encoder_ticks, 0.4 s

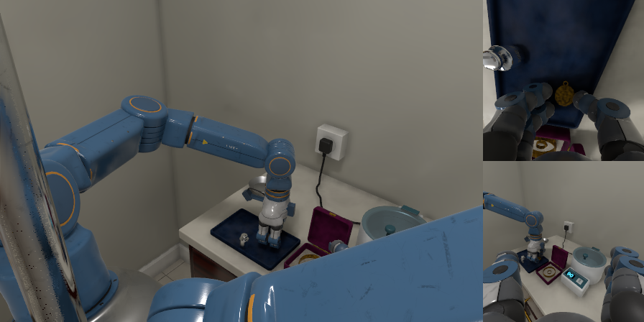R joints 54 29 10 141 93 67 -96, 395 -209 263, 75 66 -7, 66 -75 1, 115, tips 0 -72 116, 15 70 117, -15 70 117. L joints 30 83 56 83 88 -74 70, 537 99 29, 0 0 -100, 96 28 0, 25, tips 0 24 116, 15 -24 117, -15 -24 117. Torso joints 293. Camera -118 -349 716, 65 56 -52, 65 -76 1
2657,2380,2164,3650,3103,2813,960,115,0,-72,116,15,70,117,-15,70,117,2389,2997,2689,2993,3054,1210,2843,25,0,24,116,15,-24,117,-15,-24,117,293

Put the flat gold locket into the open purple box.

2657,2380,2164,3650,3103,2813,960,115,0,-72,116,15,70,117,-15,70,117,2389,2998,2689,2992,3053,1211,2843,16,0,20,116,15,-19,117,-15,-19,117,293
